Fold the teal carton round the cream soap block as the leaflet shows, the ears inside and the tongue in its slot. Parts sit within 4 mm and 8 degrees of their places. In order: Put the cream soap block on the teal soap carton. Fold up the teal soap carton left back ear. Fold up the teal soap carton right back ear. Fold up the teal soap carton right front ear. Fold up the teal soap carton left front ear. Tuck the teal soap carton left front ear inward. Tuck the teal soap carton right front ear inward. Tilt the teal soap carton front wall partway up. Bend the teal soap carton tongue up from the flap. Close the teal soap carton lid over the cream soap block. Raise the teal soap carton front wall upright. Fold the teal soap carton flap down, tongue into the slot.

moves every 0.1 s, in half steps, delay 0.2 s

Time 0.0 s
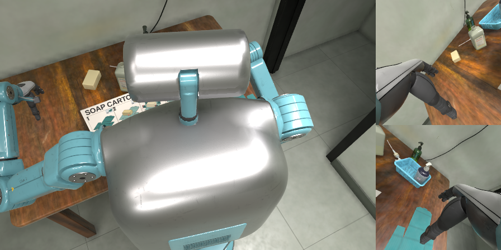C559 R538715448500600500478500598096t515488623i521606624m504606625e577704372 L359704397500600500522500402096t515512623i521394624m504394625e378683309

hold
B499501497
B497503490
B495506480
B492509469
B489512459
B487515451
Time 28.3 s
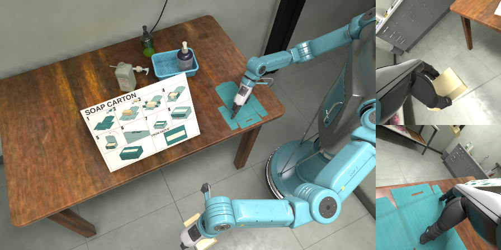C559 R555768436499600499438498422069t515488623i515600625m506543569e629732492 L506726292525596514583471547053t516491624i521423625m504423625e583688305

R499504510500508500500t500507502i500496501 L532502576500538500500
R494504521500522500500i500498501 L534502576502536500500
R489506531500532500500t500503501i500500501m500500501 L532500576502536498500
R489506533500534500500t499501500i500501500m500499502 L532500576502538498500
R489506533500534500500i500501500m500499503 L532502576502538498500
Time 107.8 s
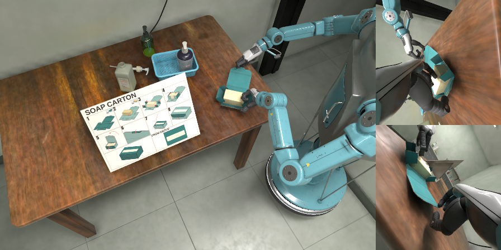C559 R560764499451587499429460442007t517532607i518563607m506543574e669723528 L556760438437577503485492401036t515488613i516418613m506456574e593734344

R492518481503502494500
R495520491509504487500
R496520500514506479500
R498520502517508472500 Li502497502
R496514504517510472500
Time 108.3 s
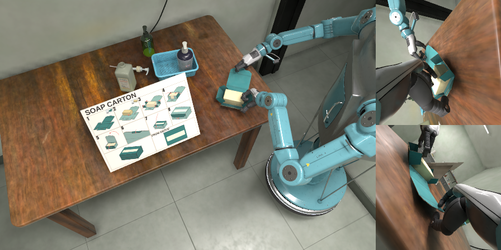C559 R559769496452588499429461441007t517532607i518563607m506543574e666726526 L556760438437577503485492401036t515488613i516418613m506456574e593734344

R498510504515510475500
R497508506512508477500
R497508506512508481500i499499501
R499508506507504489500
Rt500500499
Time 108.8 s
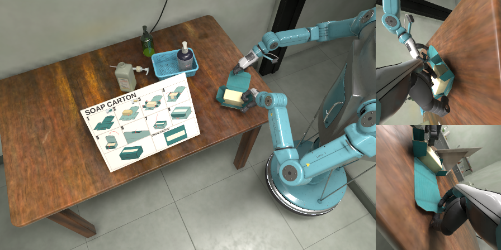C559 R559771496473595515419486444007t517531607i518564607m506544574e659728522 L556760438437577503485492401036t515488613i515417613m506456574e593734344

R499508506502500498500 Li503498502
Ri500499502
Li503498502
R501508506500500498500t500502498i499499503
R499510506503502492500 Li503499502
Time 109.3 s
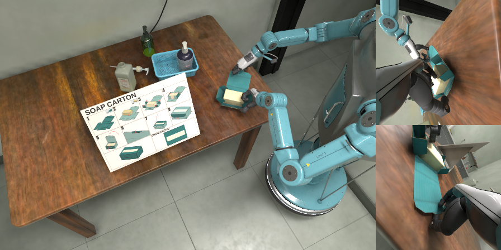C559 R559771496476595518418489444008t517530607i518563606m506544574e658728522 L556760438437577503485492401036t515488613i515417613m506456574e593734344

R499510506507504487500
R499512506510504485500t501503497
R501514508510504485500
Ri499499504
R501514508503502494500t501504497 Li502499501
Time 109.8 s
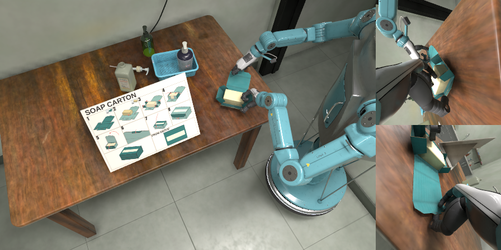C559 R559771496482596521416496446009t517530607i518563607m506544574e655728521 L556760438437577503485492401036t515488613i515417613m506456574e593734344

hold
Rt501505496
R503516510502502496500i499500504
R503516512500512500500i499500505
R503516514498522504500t501505496 Li503500502
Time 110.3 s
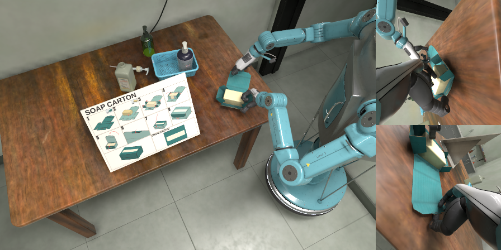C559 R559771496485596523415500447008t517530607i518562607m506544574e653727521 L556760438437577503485492401036t515488613i515417613m506456574e593734344

R500514516497526506500t501506496i499500505
R500514516497524508500
R501514514500516504500t502506495
Ri499502505
Rt502503498i499503503
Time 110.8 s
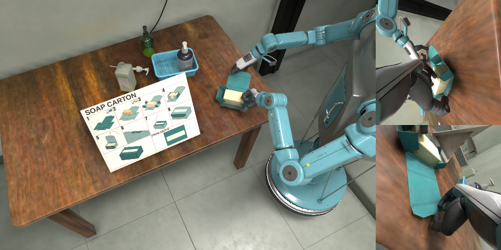C559 R559771497483596523408493461007t516530607i518561608m506544574e657731518 L556760438437577503485492401036t515488613i515417613m506456574e593734344

Ri499503502
Rt502501500
Rt501500501i499504501 Li504499502
Rt501499502
Rt501498502i499504501
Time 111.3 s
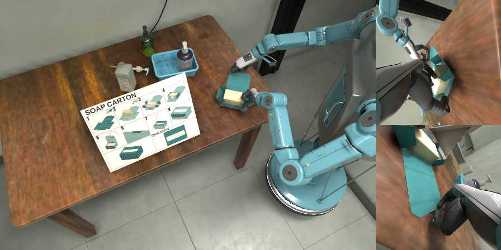C559 R559771498484596523407493464002t518535603i518561609m506544574e657731518 L556760438437577503485492401036t515488613i515418613m506456574e593734344

R500510498500498502500t500497502i499504501
R500508498495492514500t500497502i499504501
R498504496492490519500t500497502i499504501
R499502494497494510500 Li503499502
R497504492500500498500i500500499
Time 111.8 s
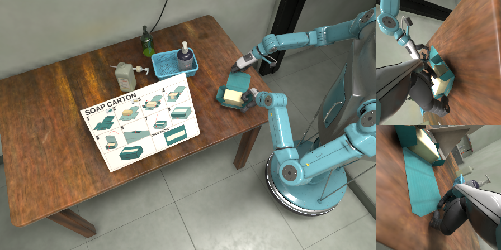C559 R559772498479595522408489462006t518533606i518563608m506544574e659731519 L556760438437577503485492401036t515488613i516418613m506456574e592734344

R497504490500500496500i500498499
R497504490498498502500i501497499
R497504490495496512500
R499506490492494515500
R499508492495496512500t503502500 Li502498502
